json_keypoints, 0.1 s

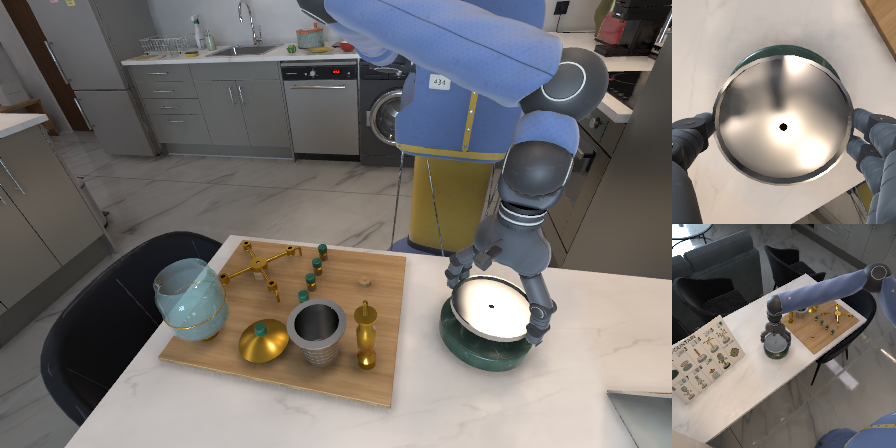R 803 170 869, 0 0 -100, -57 -82 0, 132, tips 0 -79 177, 15 75 179, -15 75 179. Base. Camera 1258 101 1343, -72 -36 -59, -40 92 -7
{"arm": {"points": [802.9, 170.1, 988.5, 846.0, 232.3, 868.3, 759.4, 107.5, 868.7], "thumb": [0.0, -79.3, 177.5], "index": [15.2, 75.1, 178.6], "middle": [-15.2, 75.1, 178.6]}, "base": [0.0, 0.0, 0.000]}

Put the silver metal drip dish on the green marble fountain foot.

{"arm": {"points": [805.3, 167.3, 984.3, 844.0, 223.2, 864.2, 766.1, 110.9, 864.5], "thumb": [0.0, -59.2, 180.5], "index": [15.2, 59.1, 180.6], "middle": [-15.2, 59.0, 180.6]}}
